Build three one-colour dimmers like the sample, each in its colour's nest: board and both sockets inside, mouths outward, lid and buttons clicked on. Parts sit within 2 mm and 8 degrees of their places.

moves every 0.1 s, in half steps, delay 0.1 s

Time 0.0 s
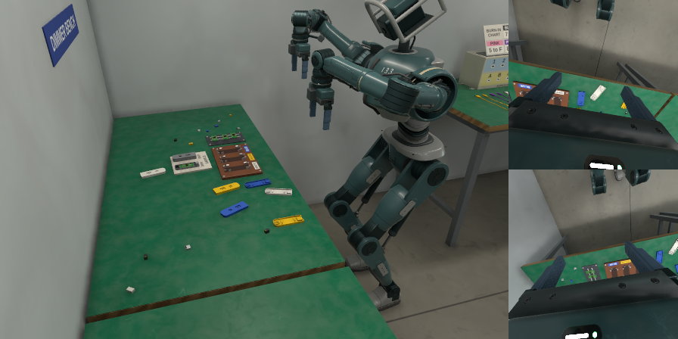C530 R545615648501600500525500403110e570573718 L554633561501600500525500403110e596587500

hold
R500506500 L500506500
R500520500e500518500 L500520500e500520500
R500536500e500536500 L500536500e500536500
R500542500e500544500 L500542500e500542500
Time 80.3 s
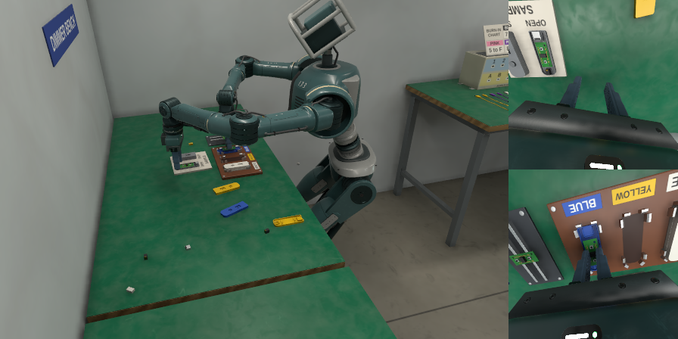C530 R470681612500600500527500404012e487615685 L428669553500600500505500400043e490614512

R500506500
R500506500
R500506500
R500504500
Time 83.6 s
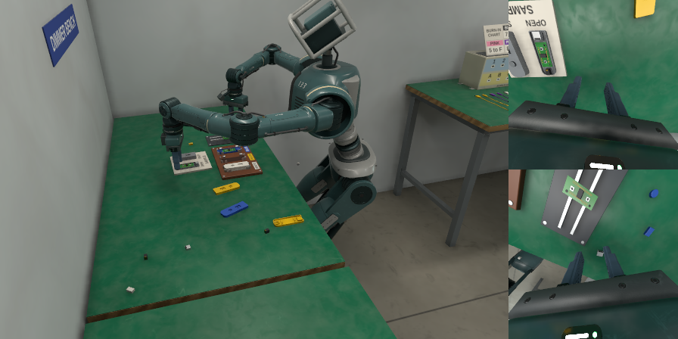C530 R476676669500600500420500560037e521612729 L428668553500600500505500400043e490614512

R501526517500542500500
R500514506500522500500
hold
hold
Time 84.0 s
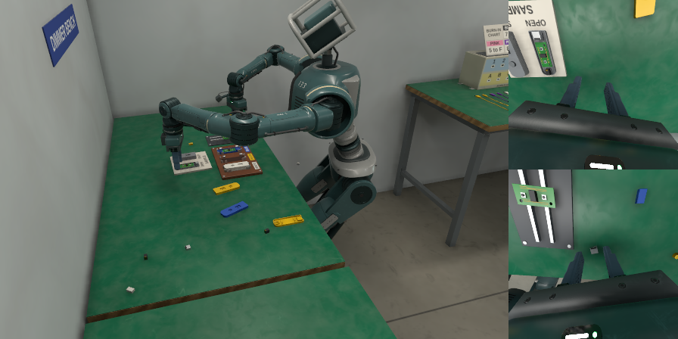C530 R476682675500600500446501584037e525614731 L428669553500600500505500400043e490614512

hold
R498510501502498501487
R498518501
R500518500500498500500
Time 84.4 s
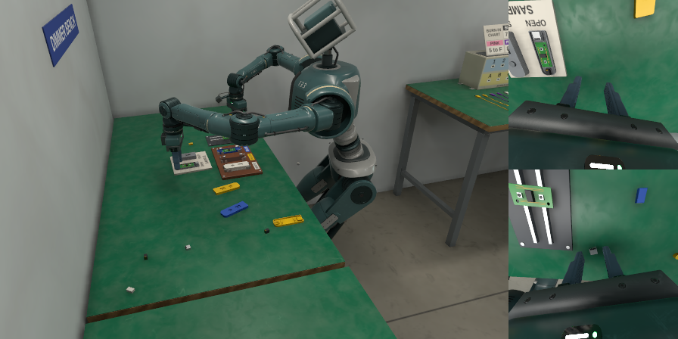C530 R476683675500600501445500584031e524614731 L428669553500600500505500400043e490614512

R500514500
R500512500
R500510500
hold
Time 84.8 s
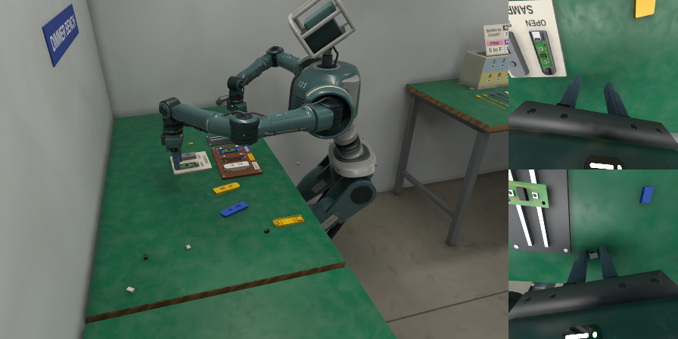C530 R476686675500600500445500583024e524615731 L428669553500600500505500400043e490614512

hold
R500498500500500500485
hold
R498500499
hold
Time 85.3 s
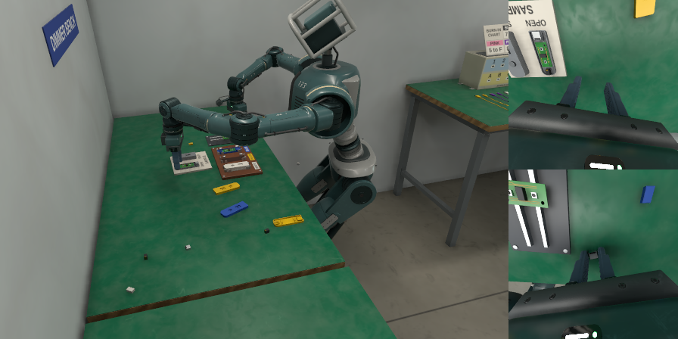C530 R476686675500600500445500583014e524616731 L428669553500600500505500400043e490614512

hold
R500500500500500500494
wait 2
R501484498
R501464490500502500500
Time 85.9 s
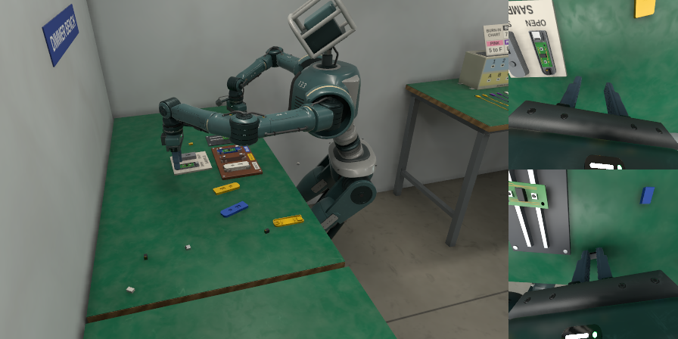C530 R476686675500600500445500583013e524616731 L428669553500600500505500400043e490614512

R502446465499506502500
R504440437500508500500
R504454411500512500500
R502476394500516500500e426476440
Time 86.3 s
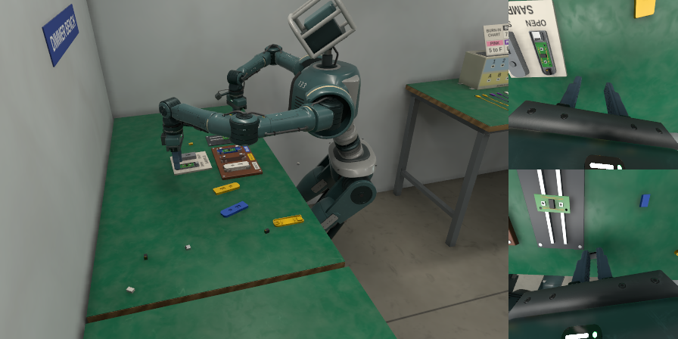C530 R477676667500600500448500585014e520612728 L428668553500600500505500400043e490614512

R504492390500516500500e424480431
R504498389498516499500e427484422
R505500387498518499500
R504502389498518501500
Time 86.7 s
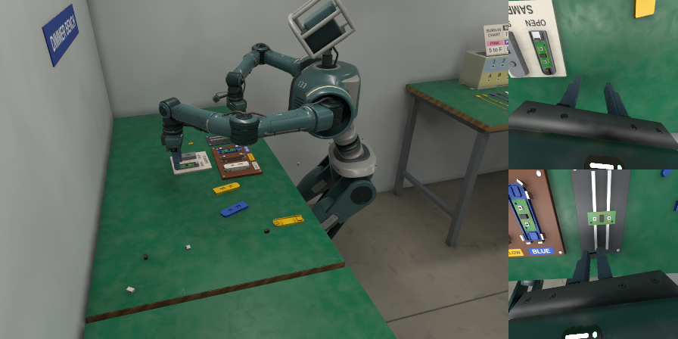C530 R478673643500600501459500591014e503608713 L428669553500600500505500400043e490614512

R505510391498516501500
R505520401500516500500
R502526430500512500500
R501528463498506501500
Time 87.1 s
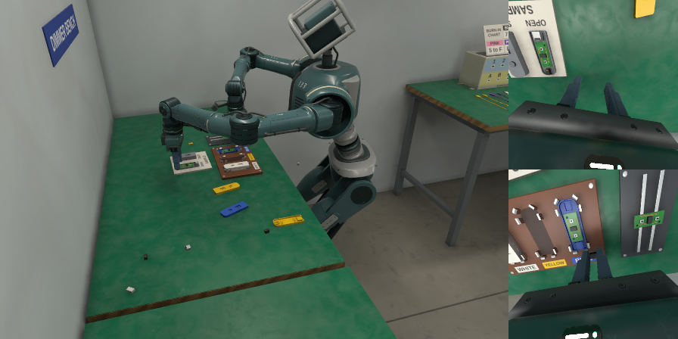C530 R479675620500600501471499596013e491608693 L428668553500600500505500400043e490614512

R500518487498504501500
hold
R500500500
hold
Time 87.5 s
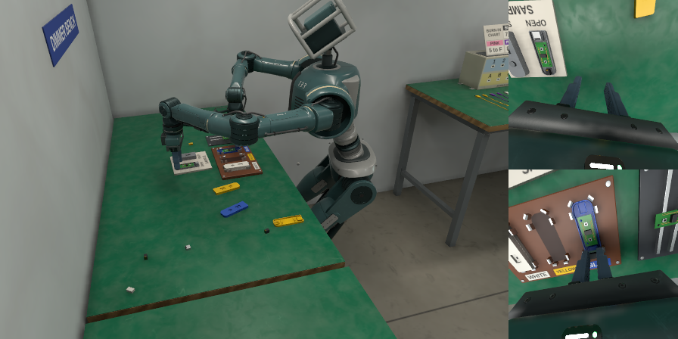C530 R479679615500600500475500597013e489610688 L428669553500600500505500400043e490614512

hold
R500506500
R500512500
R500512500
R500510500
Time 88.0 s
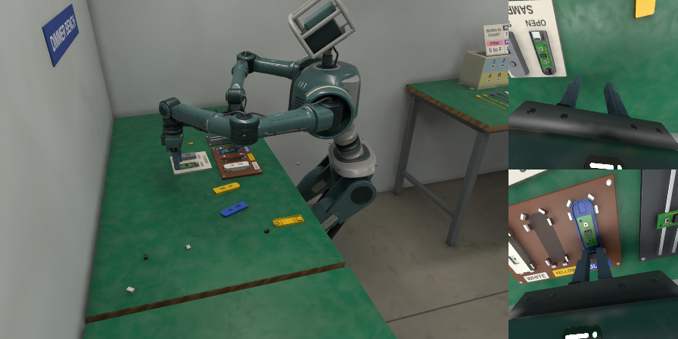C530 R479680615500600500474500597013e489611688 L428669553500600500505500400043e490614512

R500508500
R500506500
R500506500
hold
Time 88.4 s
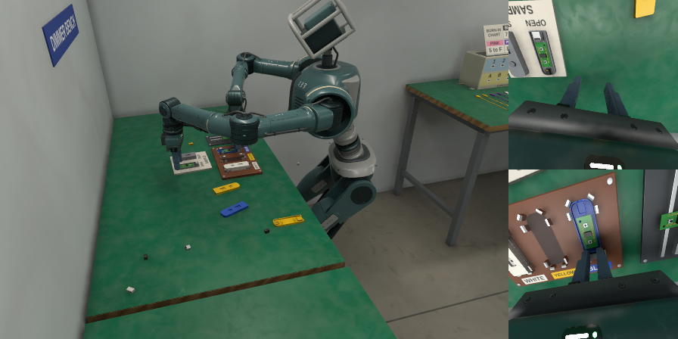C530 R479682615500600500474500597013e488612688 L428669553500600500505500400043e490614512

R500502500
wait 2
R500500500500500500510
R500500500500500500504
hold
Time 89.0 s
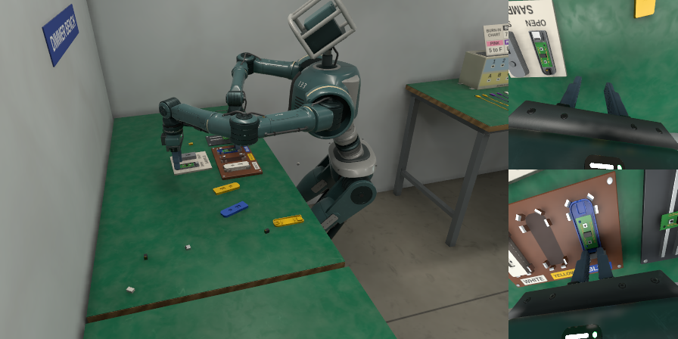C530 R479682615500600500474500597016e488612688 L428669553500600500505500400043e490614512

hold
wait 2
R499480502 L512500487500496500492
R496460507 L529500471500494500500
R479442535 L552500451500490500500
